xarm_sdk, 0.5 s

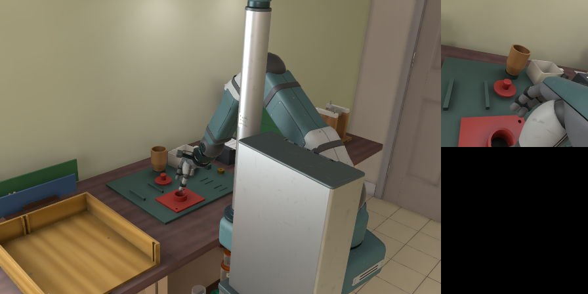R 75 637 883, -30 17 -94, 48 88 1, 63, tips 15 8 124, 21 86 126, 4 86 125. Base. Camera -687 -482 1613, 59 70 -40, 78 -63 5
arm.set_servo_cartesian([75.4, 637.1, 883.3, 179.4, -20.2, 151.7])
arm.set_gripper_position(555)
arm.move_thumb(15.3, 8.1, 123.9)
arm.move_index(20.9, 85.7, 125.7)
arm.move_middle(4.3, 85.9, 125.3)
base.move(0.0, 0.0, 0.0)

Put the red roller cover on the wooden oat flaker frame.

arm.set_servo_cartesian([77.4, 636.9, 873.7, 180.0, -20.1, 151.3])
arm.set_gripper_position(556)
arm.move_thumb(15.2, 8.0, 123.9)
arm.move_index(20.8, 85.9, 125.7)
arm.move_middle(4.3, 86.1, 125.3)
base.move(-0.3, 0.0, 0.0)
